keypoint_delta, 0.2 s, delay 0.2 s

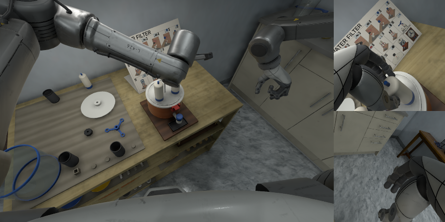R 418 460 406, 0 100 0, 91 0 -42, 42, tips 14 22 134, 26 79 135, 7 80 135, -11 44 71. L 38 433 469, 3 100 0, 26 -1 -97, 35, tips 14 -24 134, 26 -76 135, 6 -75 136, -11 -44 71. Base. Head -6 55. Camera 665, 0 83 56, 100 0 0

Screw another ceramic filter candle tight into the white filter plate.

R499500500496499502504499498t500500500m500500500r500500500 L502500500484500515511499486t501486497i499506499m500506498r500500497 B500500500 E500500
